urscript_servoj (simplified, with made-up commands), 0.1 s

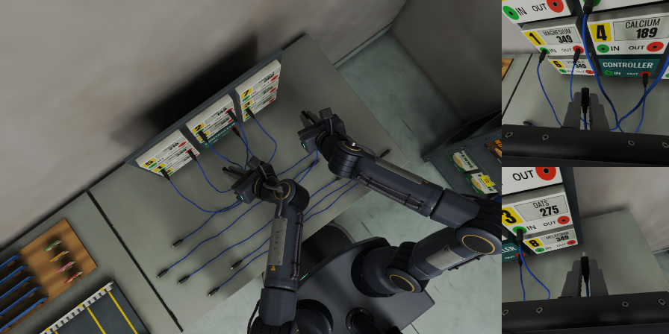R joints -11 14 5 99 -58 41 55, 570 -212 206, 69 -13 -71, -18 -98 1, 10. L joints -38 35 1 85 -68 67 63, 571 49 206, 66 35 -66, 14 -93 -35, 10. Torso joints 445. Base. Camera 435 59 1260, 11 -6 -99, -60 -80 -2
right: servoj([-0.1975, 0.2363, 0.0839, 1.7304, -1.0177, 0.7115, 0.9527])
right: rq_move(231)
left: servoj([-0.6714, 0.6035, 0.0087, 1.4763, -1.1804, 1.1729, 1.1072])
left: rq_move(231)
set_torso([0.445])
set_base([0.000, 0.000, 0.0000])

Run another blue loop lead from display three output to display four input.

right: servoj([-0.1394, 0.3312, 0.1169, 1.6300, -0.9337, 0.6335, 0.7679])
right: rq_move(255)
left: servoj([-0.6293, 0.6761, 0.0144, 1.3977, -1.2141, 1.0929, 0.9977])
left: rq_move(255)
